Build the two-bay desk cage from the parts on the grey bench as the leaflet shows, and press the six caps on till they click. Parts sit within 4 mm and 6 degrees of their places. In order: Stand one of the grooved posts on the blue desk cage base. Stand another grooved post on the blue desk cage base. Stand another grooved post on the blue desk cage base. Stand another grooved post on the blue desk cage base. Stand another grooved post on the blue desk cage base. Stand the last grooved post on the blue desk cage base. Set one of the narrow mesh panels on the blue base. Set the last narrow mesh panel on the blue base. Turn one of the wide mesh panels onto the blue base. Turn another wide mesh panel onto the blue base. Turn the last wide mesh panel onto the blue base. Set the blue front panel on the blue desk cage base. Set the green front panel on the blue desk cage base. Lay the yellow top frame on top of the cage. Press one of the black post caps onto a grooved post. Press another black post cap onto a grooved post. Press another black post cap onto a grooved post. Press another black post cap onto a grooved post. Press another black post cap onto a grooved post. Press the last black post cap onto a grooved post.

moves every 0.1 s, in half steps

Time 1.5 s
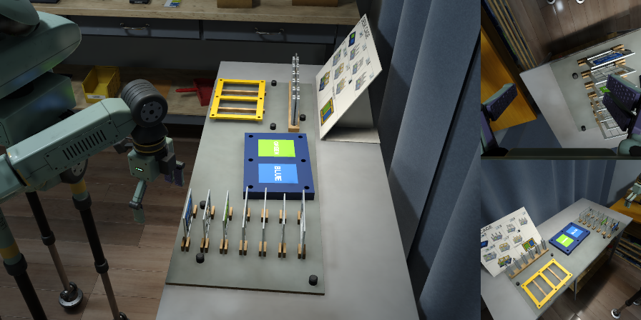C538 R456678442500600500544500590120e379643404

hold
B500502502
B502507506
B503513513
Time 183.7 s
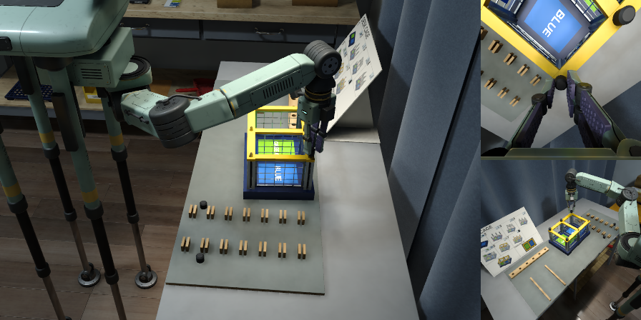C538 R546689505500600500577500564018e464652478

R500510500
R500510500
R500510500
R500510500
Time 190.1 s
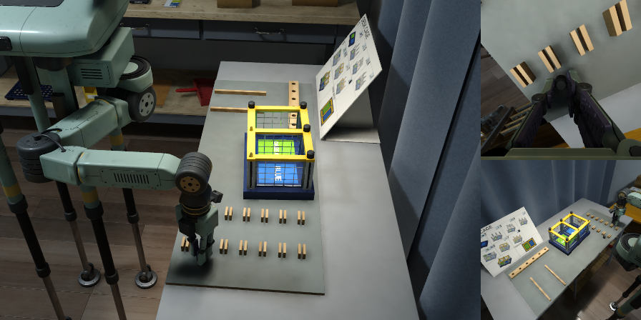C538 R476724447500600500582500443018e388669469

R500472500
R500472500
R500484500
R500494500
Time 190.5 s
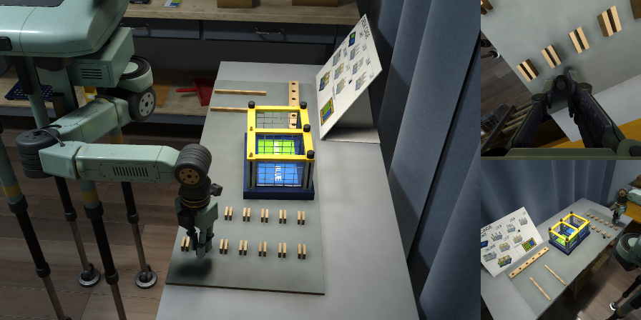C538 R476719447500600500582500443018e389667469

hold
hold
R502490506
R507478515
R519466535
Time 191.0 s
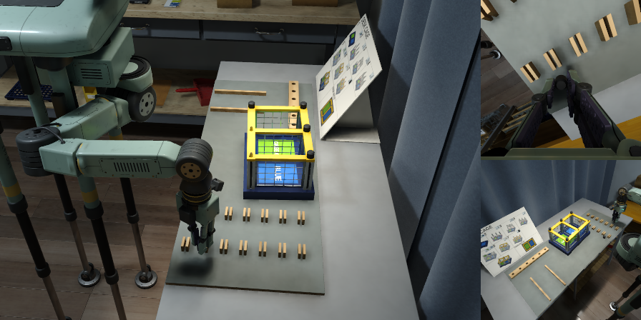C538 R477716449500600500582500443018e389665469

R531456556
R538450571
R543448581e536456499
R545448585
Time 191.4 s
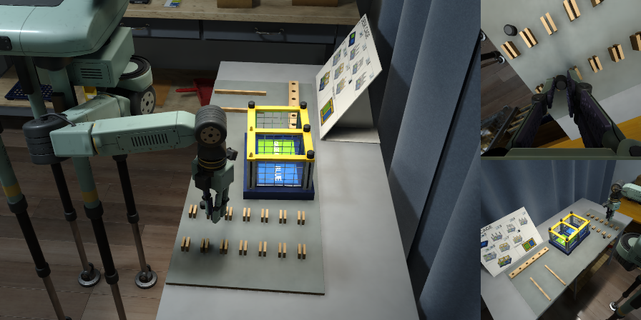C538 R486704466500600499582500443018e395657469

R545448585
R545450587
R545450585
R547450584e564476499
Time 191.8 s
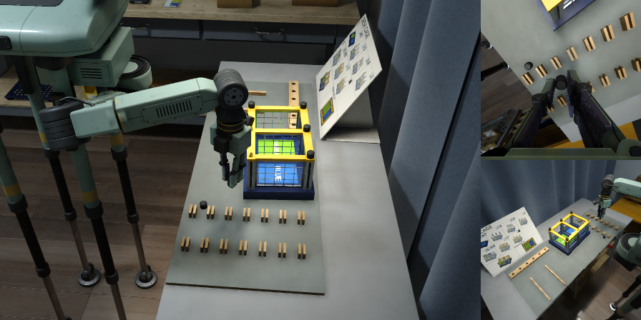C538 R494695482500600499582500443018e406648470

R545454585e570492494
R543460581e570490498
R538468571e566492501
R531480560e560502499
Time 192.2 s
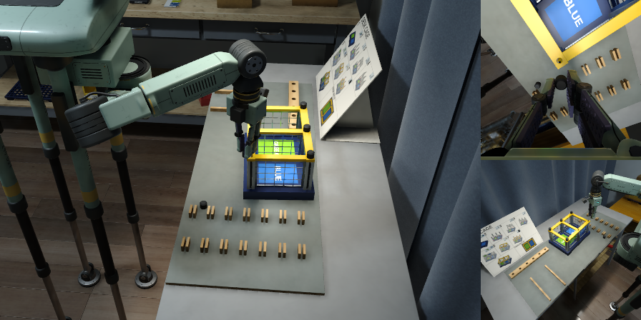C538 R505685501500600500582500443018e422646469

R524494544e544506498
R514506523
R505512508
R500510502
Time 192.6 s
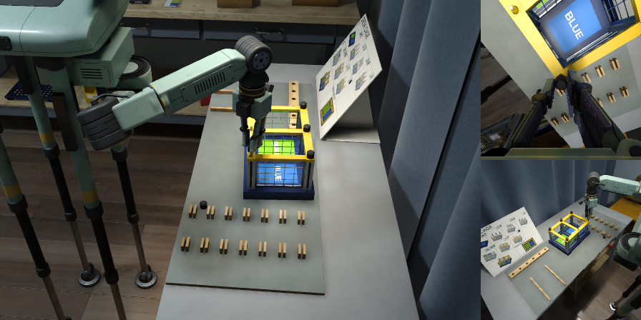C538 R507686506500600500582500443018e428647469

hold
hold
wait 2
R500504500
R500508500
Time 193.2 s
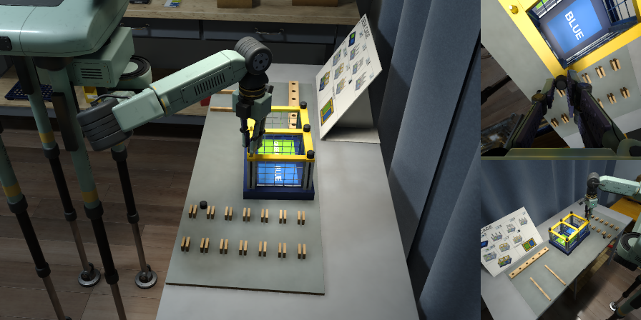C538 R507687506500600500582500443018e428647469

R500510500
R500510500
R500510500
R500510500
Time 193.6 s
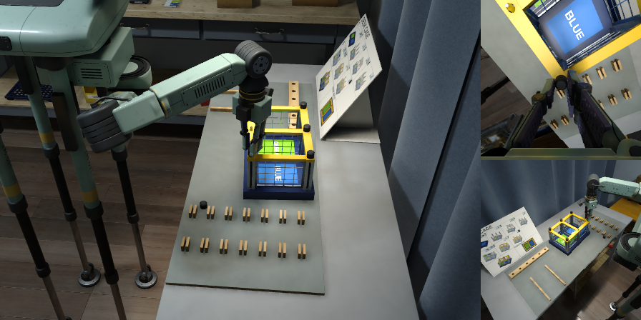C538 R507689506500600500582500443018e428648468

R500512500
R500512500
R500510500
R500514500
